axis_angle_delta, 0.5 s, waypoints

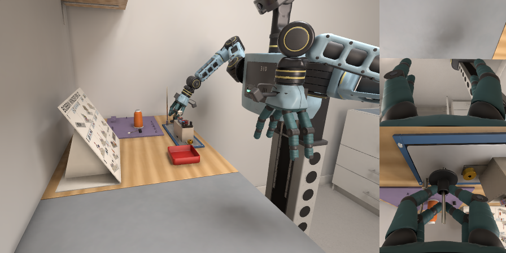R 332 -486 77, 54 0 -84, 1 100 0, 16, tips 18 -15 131, 19 17 131, -19 6 128, -19 -5 128. L 285 360 220, 0 0 -100, 0 -100 0, 112, tips 19 66 131, 19 -66 131, -19 -66 131, -19 66 131. Base. Camera 641 776 406, -30 -91 -29, -95 30 2

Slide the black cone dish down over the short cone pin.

right position: -0.1 0.0 -0.5; rotation: -0.44 -0.82 0.36 0.6; gripper: 0.0; thumb: 0.0 1.1 -0.4; index: 0.0 -2.0 -0.9; middle: 0.0 -0.8 -0.4; ring: 0.0 0.9 -0.5
left position: -0.1 0.0 0.0
base: 0.0 0.0 0.0
